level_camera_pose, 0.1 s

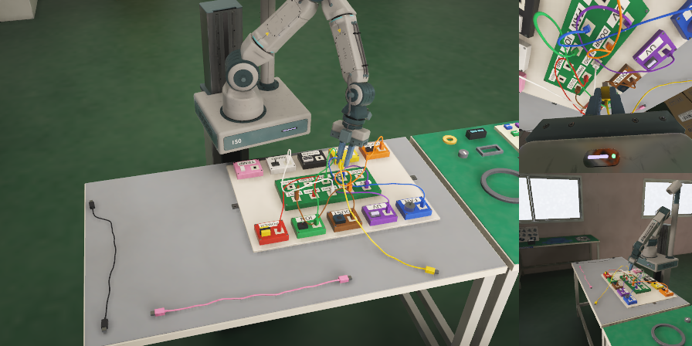R 262 1071 1422, -17 95 -24, 82 1 -57, 15. Base. Camera 1241, 0 62 79, 100 0 0
R566768605483595476582501443015 B500500500

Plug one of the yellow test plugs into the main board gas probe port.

R571769612474593473573501431000
